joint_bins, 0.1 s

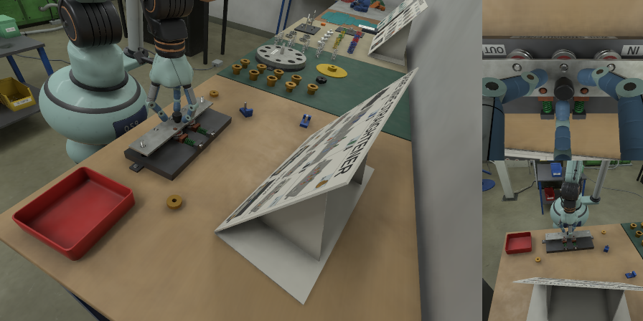R joints 15 -2 130 4 42 -78, 302 -82 69, 0 0 -100, 49 87 0, 39, tips 0 -27 146, 24 14 146, -24 14 146. Torso joints 224. Base. Camera 650 -495 423, -26 68 -68, 88 45 12

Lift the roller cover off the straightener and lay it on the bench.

126 128 128 124 128 134 70 128 128 128 128 128 128 128 128 128 128 128 128 128
